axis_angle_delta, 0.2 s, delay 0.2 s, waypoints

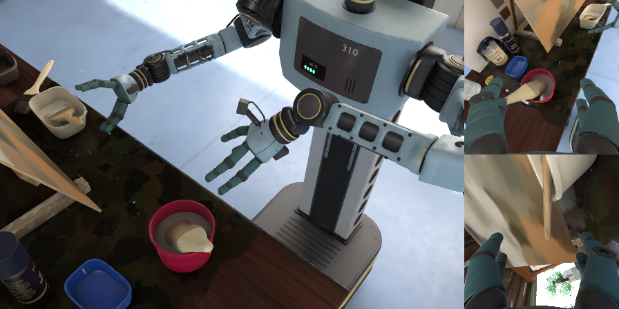R 410 -532 120, 99 -8 -7, -2 45 -89, 112, tips 19 -66 131, 19 66 131, -19 66 131, -19 -66 131. L 424 -43 279, 48 -57 -67, -85 -47 -22, 112, tips 19 66 131, 19 -67 131, -19 -66 131, -19 66 131. Camera 870 357 985, -50 -43 -75, -65 76 0

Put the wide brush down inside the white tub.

right position: -0.9 2.5 2.0; rotation: -0.10 -0.70 0.70 0.4; thumb: 0.0 0.1 0.0; index: 0.0 0.1 0.0; middle: 0.0 -0.1 0.0; ring: 0.0 0.0 0.0
left position: 0.0 0.0 0.0; rotation: 0.88 0.47 -0.07 0.7; thumb: 0.0 0.0 0.1; index: 0.0 0.0 0.0; middle: 0.0 0.0 0.0; ring: 0.0 0.0 0.0
